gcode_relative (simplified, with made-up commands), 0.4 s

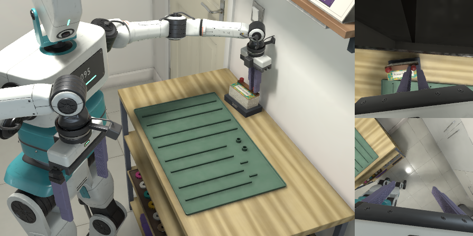R 372 -347 405, 0 0 -100, 0 -100 0, 128. L 488 634 112, 5 8 -100, 84 -54 0, 17. Base. Camera 837 -898 1149, -32 72 -61, 91 41 0

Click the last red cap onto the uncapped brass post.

T2 G91 G1 X-0.2 Y-0.1 Z-13.3 A0.0 B0.0 C0.0 S0.0
